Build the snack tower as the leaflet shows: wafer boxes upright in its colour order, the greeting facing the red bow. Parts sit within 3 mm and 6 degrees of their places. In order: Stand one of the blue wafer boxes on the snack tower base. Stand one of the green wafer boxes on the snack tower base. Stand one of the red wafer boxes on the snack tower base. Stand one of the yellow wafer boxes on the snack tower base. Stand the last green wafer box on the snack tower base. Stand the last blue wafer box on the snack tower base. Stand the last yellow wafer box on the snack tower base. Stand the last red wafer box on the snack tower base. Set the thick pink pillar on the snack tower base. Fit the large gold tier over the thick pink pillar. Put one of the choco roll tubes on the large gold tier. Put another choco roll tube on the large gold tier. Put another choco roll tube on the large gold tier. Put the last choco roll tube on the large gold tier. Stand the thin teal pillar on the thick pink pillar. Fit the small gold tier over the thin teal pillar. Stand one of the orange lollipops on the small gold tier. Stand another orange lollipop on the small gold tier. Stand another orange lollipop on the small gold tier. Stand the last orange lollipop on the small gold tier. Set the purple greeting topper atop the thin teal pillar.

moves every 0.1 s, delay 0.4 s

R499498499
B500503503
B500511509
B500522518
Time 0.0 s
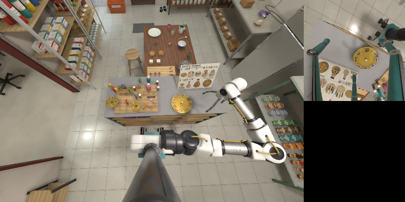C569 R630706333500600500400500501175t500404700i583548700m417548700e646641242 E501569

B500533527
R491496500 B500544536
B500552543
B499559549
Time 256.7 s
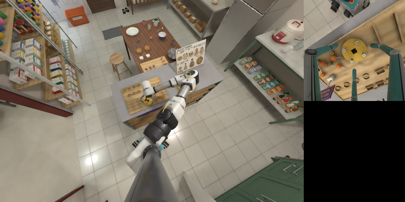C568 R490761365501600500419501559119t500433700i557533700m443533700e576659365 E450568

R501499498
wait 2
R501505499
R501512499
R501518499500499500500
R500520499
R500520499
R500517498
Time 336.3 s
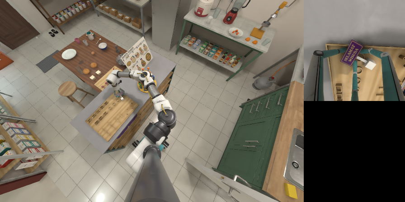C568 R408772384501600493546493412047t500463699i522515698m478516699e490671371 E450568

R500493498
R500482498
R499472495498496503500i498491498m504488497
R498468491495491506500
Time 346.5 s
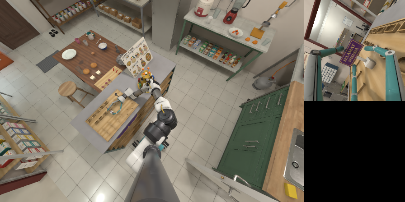C568 R391756329436503423503600502078t500454699i539522699m461523699e504693368 E450568

hold
hold
hold
R506498505
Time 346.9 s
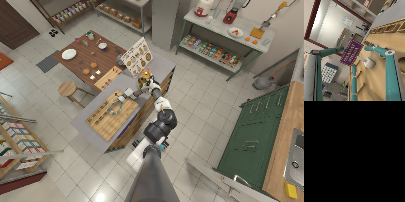C568 R391756329436503423503600502078t500454699i539522699m461523699e504693368 E450568

R512496513
R516492518501500499500
R516484517502500498500
R511468512505500496500e520467518
R506452504508500494500t500503500i498499500m502499500e523452523
R500443498510500491500t500508500i493496500m507496500e522442523
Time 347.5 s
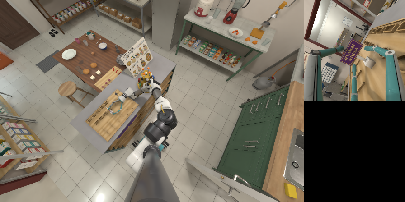C568 R393756331436503423503600502078t500454699i539522699m461523699e505693368 E450568

R497445493513499489500t500512500i490494500m510494500e518441519
R492459488514499488500t500512500i490494500m510494500e506447513
R489474485515499488500t500511500i490494500m510494500e500458507
R489486485513500489500t500504499i494497499m506497499e494471504
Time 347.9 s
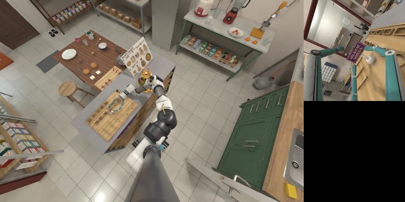C568 R397748336436509423507600506077t500455699i538522700m461523699e512683373 E450568

R491492488511500491500t500501500i499499500m501500500e494480502
R495496492t500501500i499499500m501499500
Rt500506500i494496499m506496499
Rt500501500i499500500m501499500
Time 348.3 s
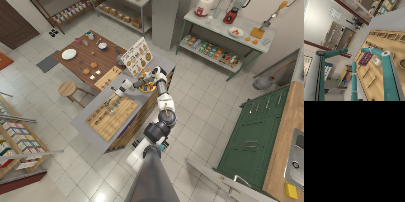C568 R395735333439529426520596522048t500470699i526515700m473515700e515665379 E450568

Rt500502500i497499500m503499500
Rt500498501i502502501m498501501
hold
Rt500499500i502501500e502506500
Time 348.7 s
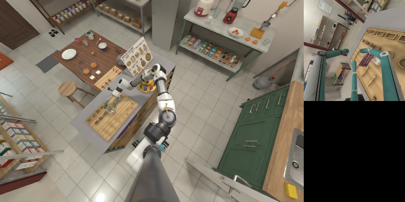C568 R393734331442541430527591530039t500474699i522512699m477513699e514659379 E450568

Re507515499
Re510523498
Re514530496
Re513532495
Re513533494
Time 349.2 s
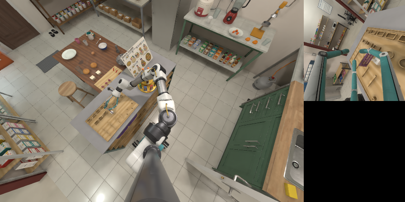C568 R393733330442541429527591531039t500473700i522513700m478513700e514660379 E450568

R500499499e509530494
Re510532492
Re508532491
Re508532490
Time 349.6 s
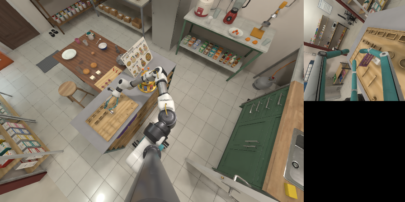C568 R393734330442541429527591531039t500474699i523513699m478513700e518668378 E450568

Re506532489
Re505532488
Re504533486
Re503531486
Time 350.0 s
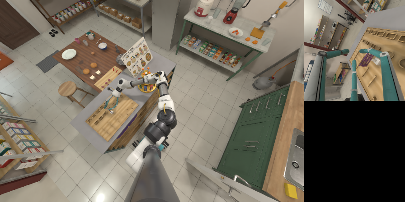C568 R393734330442541429527591531039t500474699i523513699m478513700e521679376 E450568

hold
hold
hold
hold
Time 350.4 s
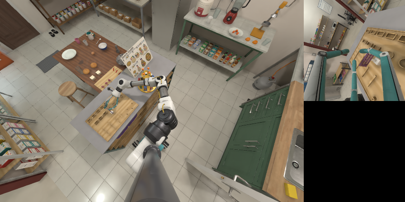C568 R393734330442541429527591531039t500474699i523513699m478513700e523689372 E450568

R500494498503500498500t500501500m501500500
R499489497506500496500t500505500i496498500m505498500
R498487496511500492500
R498489495514499489500t500504500i496498500m503498500
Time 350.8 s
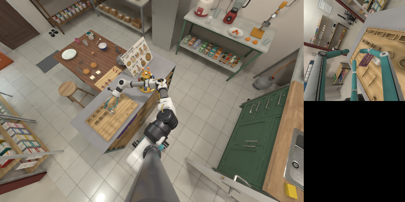C568 R393734331442541429527591531039t500474699i523513699m478513700e523694370 E450568

R497492495517499487500t500503499i496497499m504497499
R497494495518499486500t500507498i491494497m509494497
R497496495519499486500t500500501i500500501m499500500
R497497495519499486500t500498501m496502501
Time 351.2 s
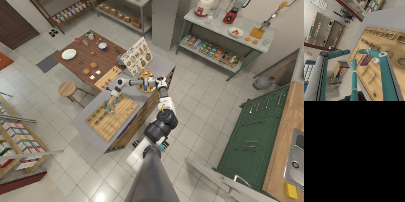C568 R392732330445549433532587537030t500478699i519511699m482511700e522690372 E450568

R497497495519499486500
R497497495519499486500t500499500
R497497494519499485500
R497498494519499485500
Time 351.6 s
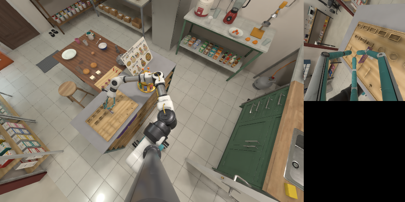C568 R392731330454569444544572554022t500482699i515509699m485508698e515678376 E450568

R496498494518499485500
R496499494518498485500
R496500494518498485500
R496502493519498486500
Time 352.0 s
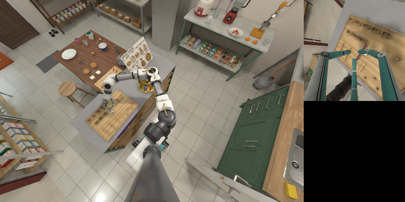C568 R392732329468586461553551568027t500480699i517510700m482510699e504667376 E450568

R496506494518499486500
R497510494517499487500
R497516495513499489500
R498519496509499493500
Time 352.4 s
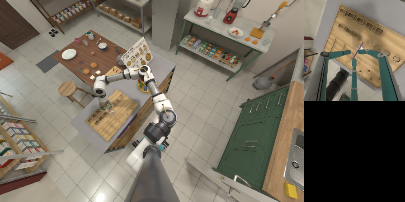C568 R392733329484596479558526577027t500480699i517510700m482510699e489657373 E450568

R500515497
R501508499503500499500
hold
hold
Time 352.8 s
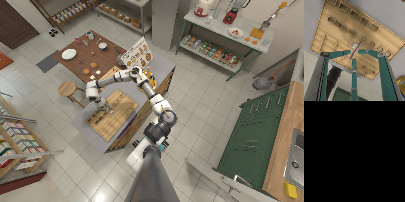C568 R392738329498600497559504581027t500480699i517510700m482510699e476652366 E450568

R500499498500500500500
hold
R500502498
R499508499500501500500
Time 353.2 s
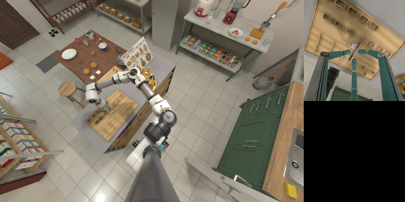C568 R392741330500600500559500581027t500480699i517510700m482510699e473653365 E450568

R499515499
R499519499
R500519499
R501518498
R501514498
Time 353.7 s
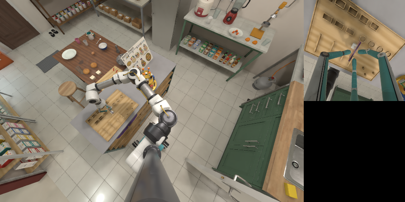C568 R392742330500600500559500580027t500480699i517510700m482510699e472653364 E450568

hold
hold
hold
Rt500505500i495497499m504498500
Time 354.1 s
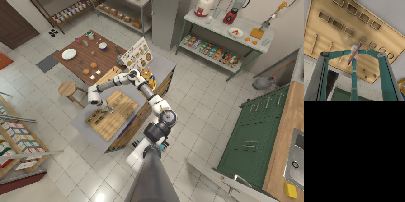C568 R392749330500600500560500580027t500480699i517510700m482510699e472657364 E450568

hold
R500499499t500505500i495497500m504498500
Rt500505500i496498500m504498500
Rt500505500i496498500m504498500
Rt500505500i496497500m504498500
